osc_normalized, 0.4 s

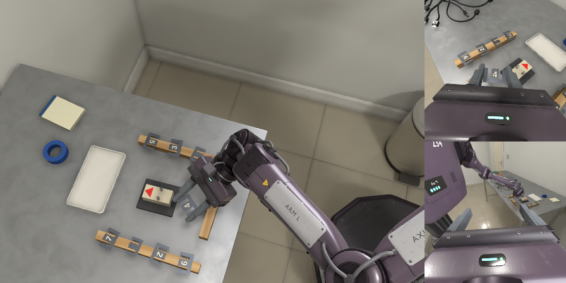R 340 -83 411, -27 94 -22, 96 29 5, 110. L 415 605 86, 3 80 -60, 100 -4 0, 47. Camera 130 712 1043, 36 -24 -90, -58 -81 -1

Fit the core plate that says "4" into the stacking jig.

[0.002, 0.000, -0.001, 0.000, 0.000, 0.000, -1.00, 0.149, 0.041, -0.001, 0.001, -0.006, -0.431, 0.32]
